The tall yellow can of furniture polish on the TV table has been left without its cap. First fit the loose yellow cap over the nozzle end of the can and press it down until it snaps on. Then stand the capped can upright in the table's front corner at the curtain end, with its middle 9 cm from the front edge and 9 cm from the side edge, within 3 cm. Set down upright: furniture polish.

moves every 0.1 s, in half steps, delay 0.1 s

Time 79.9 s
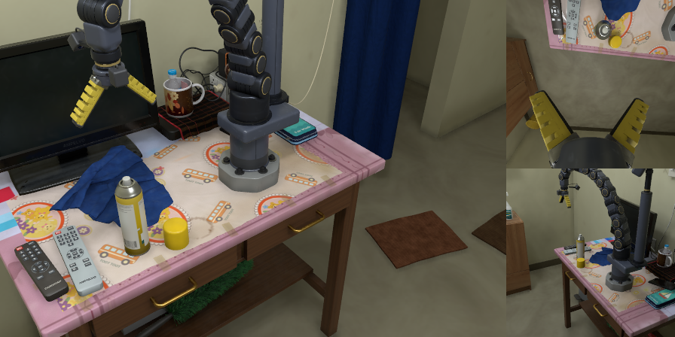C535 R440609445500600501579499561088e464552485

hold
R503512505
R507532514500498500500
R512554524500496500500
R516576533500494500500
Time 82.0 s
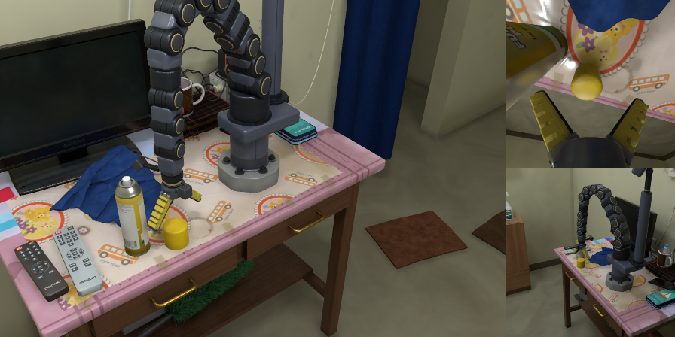C535 R455688474500600500562500578088e457590478

hold
R498508499
R494518498
R492528498
R492536498
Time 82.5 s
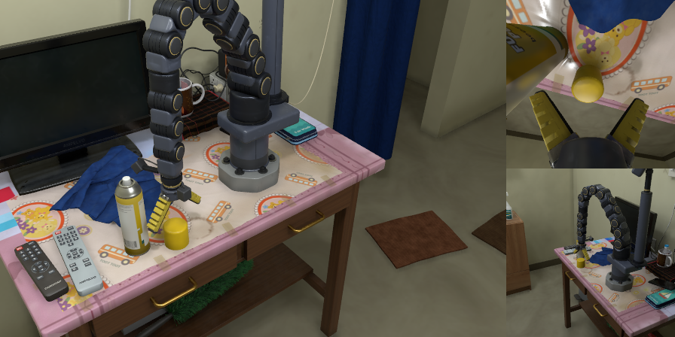C535 R454691473500600500562500578088e455594476

R496536499
R498526499
R500516500
hold
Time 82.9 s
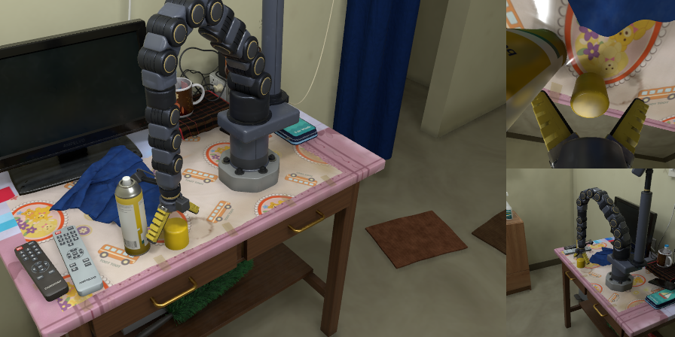C535 R453698473500600500562500578088e453600474

hold
R500500500500500500460
R500500500500500500460
R500500500500500500460
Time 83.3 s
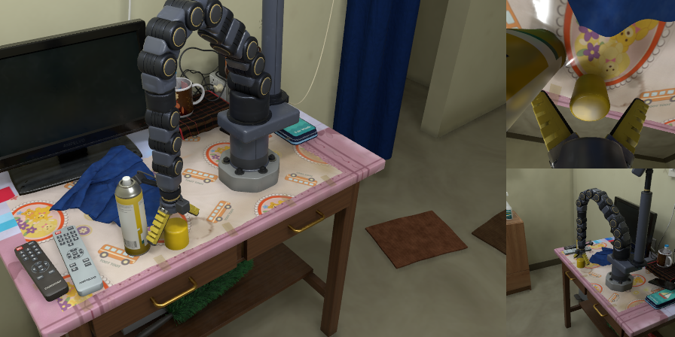C535 R453698473500600500562500578078e453600474

R500500500500500500460
R500500500500500500490
R500488500500500500490
R500470500500500500490
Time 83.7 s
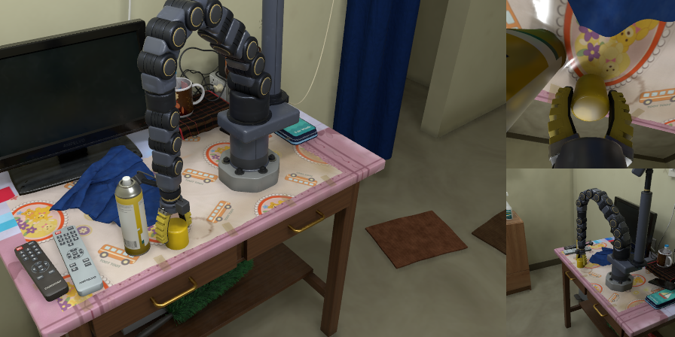C535 R453698473500600500563500578050e454599474

R500450500500500500490
R500430500
R498416499
R497410497
